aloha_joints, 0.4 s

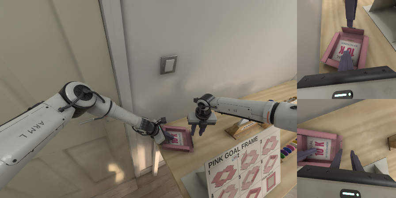R joints 89 22 -117 66 -88 66 42, 586 -204 62, 10 -11 -99, 6 -99 12, 34. L joints 88 6 -141 72 -121 -5 46, 560 -62 19, 31 -62 -72, -90 -45 0, 0. Torso joints 388. Base. Camera 153 15 611, 79 13 -60, 17 -99 0
[1.537, 0.104, -2.465, 1.256, -2.115, -0.080, 0.803, 0.00, 1.558, 0.388, -2.036, 1.150, -1.541, 1.145, 0.729, 0.26, 0.388, 0.000, 0.000, 0.000]

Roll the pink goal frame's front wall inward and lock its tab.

[1.528, 0.079, -2.496, 1.231, -2.107, -0.086, 0.821, 0.00, 1.514, 0.467, -1.984, 1.131, -1.482, 1.087, 0.613, 0.27, 0.387, 0.000, 0.000, -0.001]
